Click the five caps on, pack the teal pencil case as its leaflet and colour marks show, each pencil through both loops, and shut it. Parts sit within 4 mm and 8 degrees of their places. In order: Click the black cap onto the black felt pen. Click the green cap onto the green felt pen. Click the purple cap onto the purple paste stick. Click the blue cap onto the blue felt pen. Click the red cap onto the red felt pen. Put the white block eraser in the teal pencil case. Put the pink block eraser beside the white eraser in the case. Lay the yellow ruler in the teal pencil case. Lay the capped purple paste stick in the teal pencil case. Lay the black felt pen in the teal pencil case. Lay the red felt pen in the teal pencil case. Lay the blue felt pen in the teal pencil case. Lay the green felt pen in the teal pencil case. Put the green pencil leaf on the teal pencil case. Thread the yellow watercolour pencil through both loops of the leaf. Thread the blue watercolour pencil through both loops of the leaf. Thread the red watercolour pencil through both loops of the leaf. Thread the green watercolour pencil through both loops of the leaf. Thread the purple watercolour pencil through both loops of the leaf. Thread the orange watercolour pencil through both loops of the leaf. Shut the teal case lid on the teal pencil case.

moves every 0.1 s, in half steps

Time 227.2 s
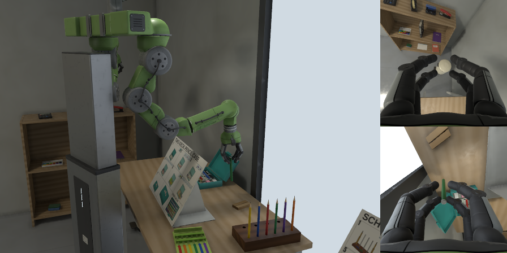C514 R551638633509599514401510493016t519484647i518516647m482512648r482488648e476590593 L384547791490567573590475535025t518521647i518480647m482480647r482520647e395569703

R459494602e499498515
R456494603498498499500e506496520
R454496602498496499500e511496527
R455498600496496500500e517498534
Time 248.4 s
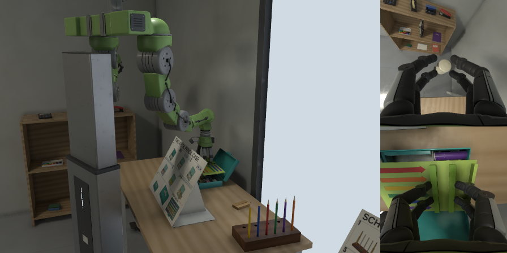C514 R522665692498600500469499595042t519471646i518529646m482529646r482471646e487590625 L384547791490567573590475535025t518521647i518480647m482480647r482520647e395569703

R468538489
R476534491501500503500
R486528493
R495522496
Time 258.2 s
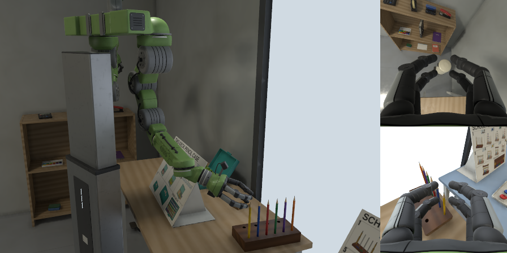C514 R552639525589538475473500404019t519483647i518518646m482518646r482482646e460584601 L384547791490567573590475535025t518521647i518480647m482480647r482520647e395569703

hold
hold
R499526497
R499554497499500497500
R499576497
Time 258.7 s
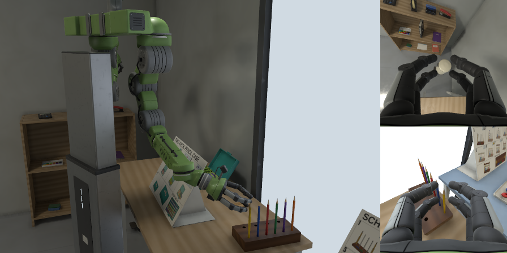C514 R552644525589537475473500404019t519483647i518518646m482518646r482482646e461586600 L384547791490567573590475535025t518521647i518480647m482480647r482520647e395569703

R501586498
R500590500
R498588499
R498570499
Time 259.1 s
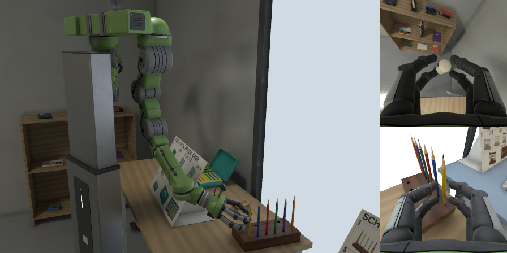C514 R552661525590536475473500404019t519483647i518518646m482518646r482482646e464593595 L384547791490567573590475535025t518521647i518480647m482480647r482520647e395569703

R499552497
R498528499
hold
hold
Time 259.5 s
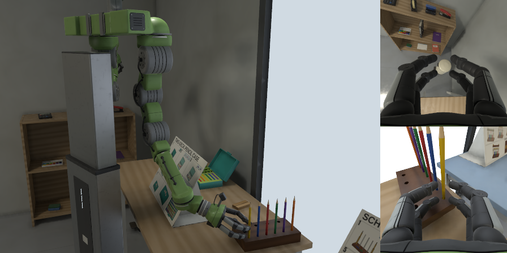C514 R552668525590537475473500404019t519483647i518518646m482518646r482482646e466596592 L384547791490567573590475535025t518521647i518480647m482480647r482520647e395569703

hold
hold
hold
Rt500505500i500495500m500496500r500504500
hold
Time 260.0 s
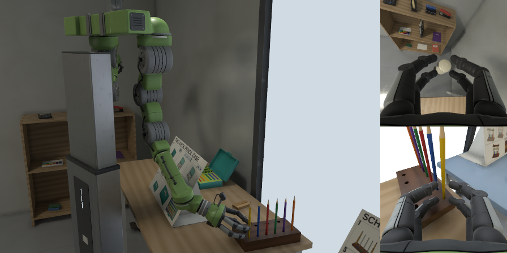C514 R552668525590537475473500404017t519484647i518517646m482517646r482483646e466596592 L384547791490567573590475535025t518521647i518480647m482480647r482520647e395569703

Rt500505500m500495500r500504500
Rt500505500i500495500m500495500r500505500
Rt500505500i500495500m500495500
Rt500505500i500495500m500495500r500505500
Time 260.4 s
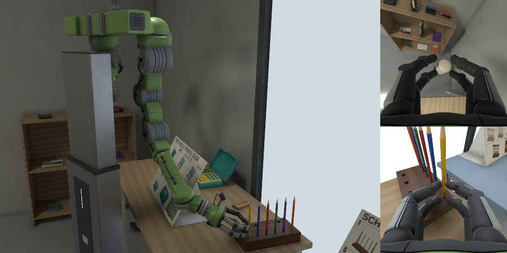C514 R552668525589537475473500404005t519490647i518511647m482511647r482488646e466596592 L384547791490567573590475535025t518521647i518480647m482480647r482520647e395569703

Rt500501500i500499500m500495500r500505500
Rt500500499i500500499m500495500r500505500
Ri500500499m500496500r500505500
Rt500506498i500493498m500496498r500504498
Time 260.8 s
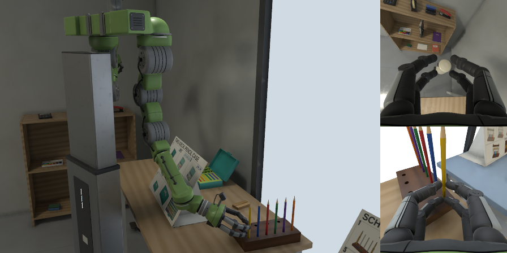C514 R552668525589537475473500404005t519490647i518512647m482507647r482493647e466596592 L384547791490567573590475535025t518521647i518480647m482480647r482520647e395569703

R501500498t500510497i500487496m500491495r500509495
Rt500512495i500483493m500486492r500513492
Ri500483492
Rt500508496i500487494m500488494r500512494
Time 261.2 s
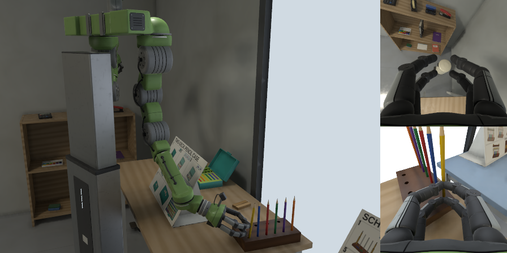C514 R552668525589537475473500404000t519496645i518506645m482505645r482494645e466596592 L384547791490567573590475535025t518521647i518480647m482480647r482520647e395569703

Rt500507497i500489495
Rt500506497i500490495m500490495r500511495
Rt500507497i500489495m500489495
Rt500506498i500490496m500491496r500509496
Rt500498499i500498498m500499498r500501498
Rt500490500i500508500m500509500r500492500
Rt500488501i500511501m500512501r500489501
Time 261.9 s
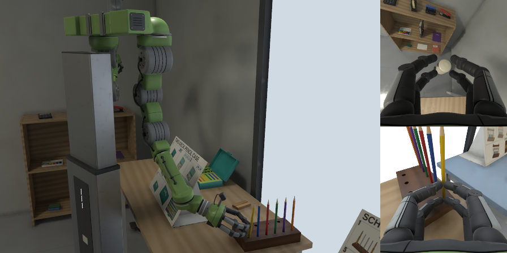C514 R552668525590537475473500404004t519489646i518510645m482509645r482490645e466596592 L384547791490567573590475535025t518521647i518480647m482480647r482520647e395569703

hold
hold
hold
hold
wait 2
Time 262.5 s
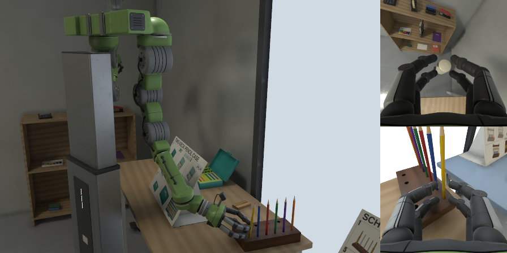C514 R552668525589537475473500404019t519483647i518517647m482517646r482483646e466596592 L384547791490567573590475535025t518521647i518480647m482480647r482520647e395569703

R500478500e490502517
R500454500
R499438497
R499434497
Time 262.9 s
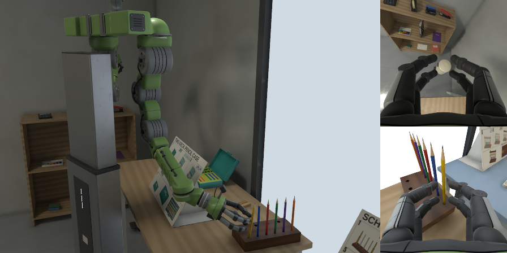C514 R552659525589537475473500404019t519483647i518517647m482517646r482483646e463595596 L384547791490567573590475535025t518521647i518480647m482480647r482520647e395569703

R499434497
R501434498
R501434498
R501436498
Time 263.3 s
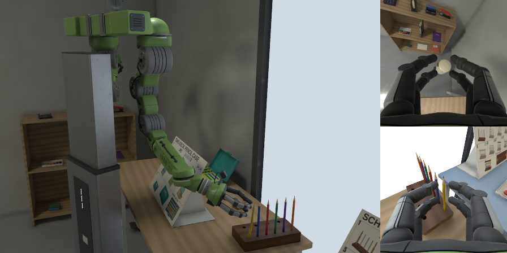C514 R552646525589537475473500404019t519483647i518517647m482517646r482483646e461590600 L384547791490567573590475535025t518521647i518480647m482480647r482520647e395569703

R502448496
R502462496501498498500
R499480497
hold
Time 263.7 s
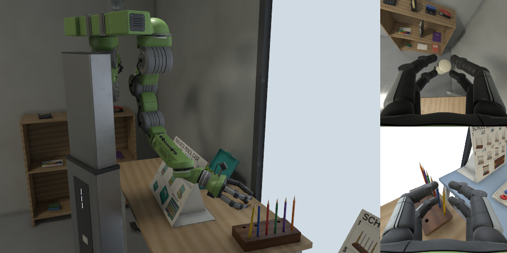C514 R552639525590537476474500404019t519483647i518517647m482517646r482483646e460587602 L384547791490567573590475535025t518521647i518480647m482480647r482520647e395569703

R501500498
hold
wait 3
R509508495502500505500
R517518492504502511500
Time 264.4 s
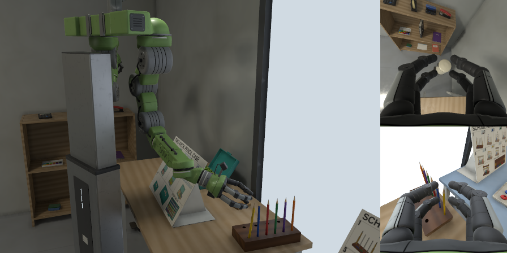C514 R552639525589538476474500404019t519483647i518517647m482517646r482483646e460587601 L384547791490567573590475535025t518521647i518480647m482480647r482520647e395569703

R519536493505502513500
R512558497503500512500
R504574497
R496580500501500503500
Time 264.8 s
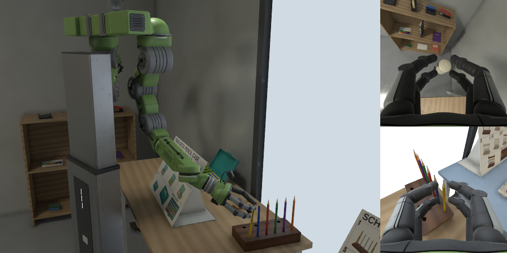C514 R555650524586545476473500404019t519483647i518517647m482517646r482483646e462589597 L384547791490567573590475535025t518521647i518480647m482480647r482520647e395569703

R491580500
R491574500
R493560501
R494544499
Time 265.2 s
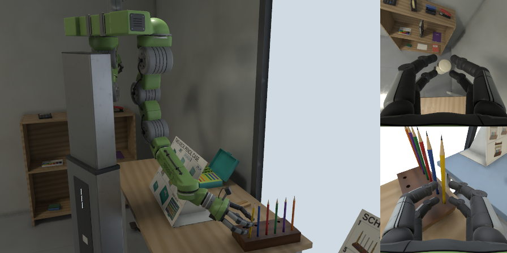C514 R554665525586545476473501404019t519483647i518517647m482517646r482483646e465595593 L384547791490567573590475535025t518521647i518480647m482480647r482520647e395569703

R496524498
hold
hold
hold
hold
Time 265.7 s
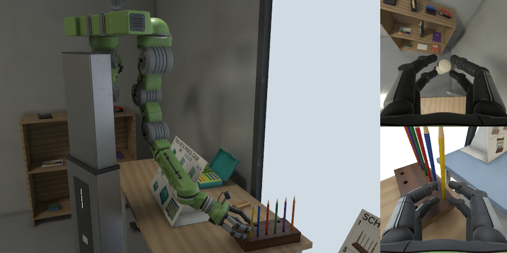C514 R553668525586545476473500404019t519483647i518517647m482517646r482483646e465596593 L384547791490567573590475535025t518521647i518480647m482480647r482520647e395569703

Rt500506500i500495500m500495500r500504500
hold
Rt500506500i500495500r500504500
Rt500506500i500494500m500495500r500504500
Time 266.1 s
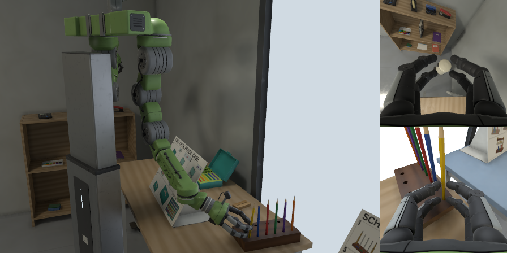C514 R553668525586545476473500404007t519489647i518513647m482513646r482487646e465596593 L384547791490567573590475535025t518521647i518480647m482480647r482520647e395569703

Rt500506500i500495500m500495500r500504500
Rt500501500i500494500m500495500r500504500
Rt500500499i500499499m500495500r500505500
Rm500495500r500505500
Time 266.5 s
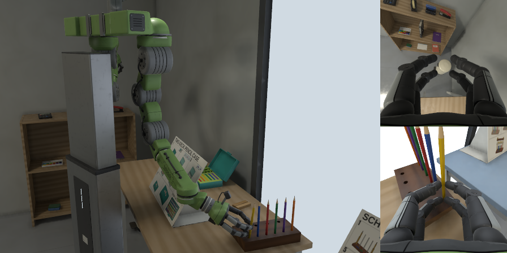C514 R553668525586545476473500404005t519490647i518510647m482507647r482492647e465596593 L384547791490567573590475535025t518521647i518480647m482480647r482520647e395569703

Rr500505500
Rt500504498i500494498m500497498r500503498
Rt500508497i500488496m500491495r500508496
Rt500511496i500483493m500486493r500513493
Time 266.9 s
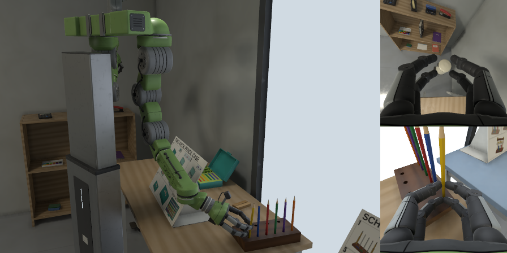C514 R553668525586545476473500404002t519491647i518509647m482505646r482493646e465596593 L384547791490567573590475535025t518521647i518480647m482480647r482520647e395569703

Rt500511495i500483493m500486493r500513493
Rt500511495i500484493
hold
hold
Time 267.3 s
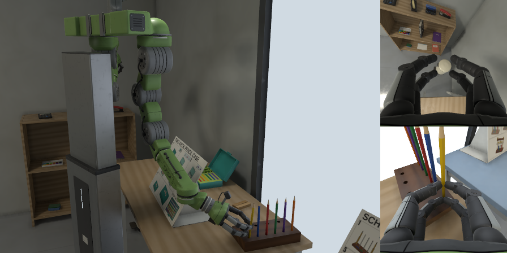C514 R553668525586545476473500404001t519491647i518509647m482505646r482494646e465596593 L384547791490567573590475535025t518521647i518480647m482480647r482520647e395569703

R501474498
R503448499
R505430504500496500500
R505432513501492503500
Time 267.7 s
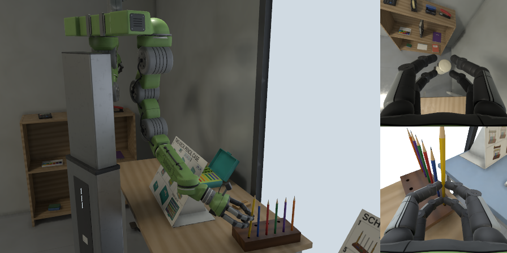C514 R554658526586545477475500403001t519491647i518509647m482505646r482494645e463593595 L384547791490567573590475535025t518521647i518480647m482480647r482520647e395569703

R506450529500480504500
R506472545502468505500
R507488556502462505500
R507490561501460507500
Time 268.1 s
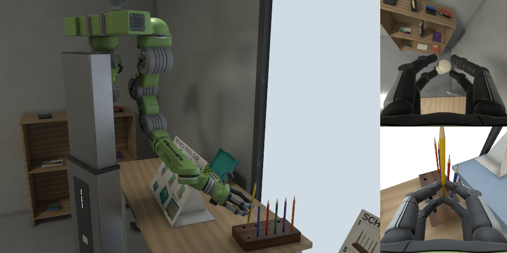C514 R555652536587549496495500400001t519491647i518509647m482505646r482494645e462589597 L384547791490567573590475535025t518521647i518480647m482480647r482520647e395569703

R505492564501460507500
R504494566502460510500
R505496569502460510500
R504496571500460509500
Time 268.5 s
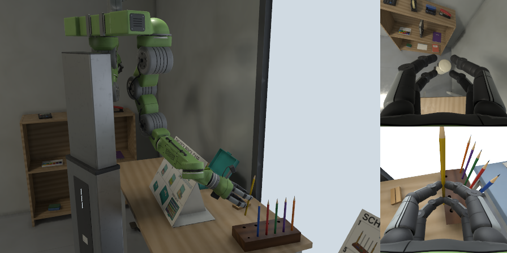C514 R556651550581555519522501402001t519491647i518509647m482505646r482494645e463588596 L384547791490567573590475535025t518521647i518480647m482480647r482520647e395569703

R503498572499460511500
R501498573499460513500e503486488 Le499500502
R501500573499462513500
R501502573499462513500
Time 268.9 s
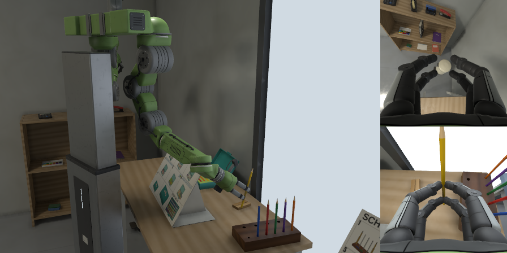C514 R556651566569562537546502411001t519491647i518509647m482505646r482494645e463585595 L384547791490567573590475535025t518521647i518480647m482480647r482520647e395569704

R500504575498462514500
R500502575498462514500
R497506576495462515500
R497506576495462515500
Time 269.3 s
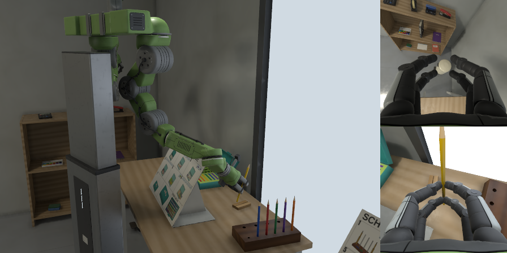C514 R555652582550570551567505426001t519491647i518509647m482505646r482494645e464584592 L384547791490567573590475535025t518521647i518480647m482480647r482520647e395569704

R496506573493464514500
R495508573493464514500
R493510572491464515500
R492510569491464515500
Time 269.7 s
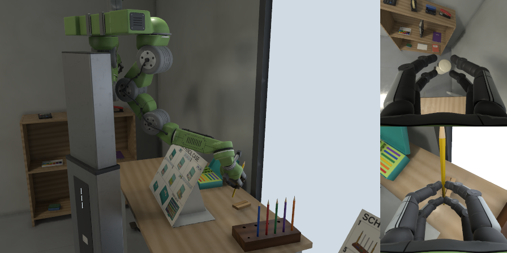C514 R553654598528578556583509445001t519491647i518509647m482505646r482494645e466583590 L384547791490567573590475535025t518521647i518480647m482480647r482520647e395569704

R491512566488466516500
R491514566486466516500
R489514566484468515500
R487514560483468512500
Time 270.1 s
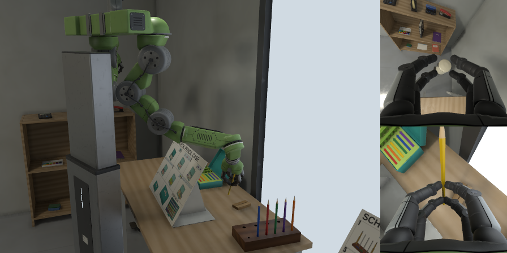C514 R550657611507586551592514464001t519491647i518509647m482505646r482494645e472583589 L384547791490567573590475535025t518521647i518480647m482480647r482520647e395569704

R486514558483468512500
R487514556481470513500
R487514551479470512500
R486514549476470509500
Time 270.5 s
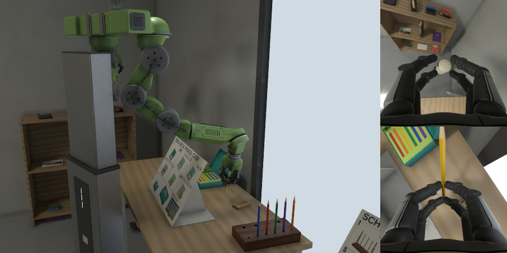C514 R547661622490592537597518483001t519491647i518509647m482505646r482494645e479582591 L384547791490567573590475535025t518521647i518480647m482480647r482520647e395569704

R487514547475472506500
R488512545475472506500
R486512540473472505500
R486512540472474502500
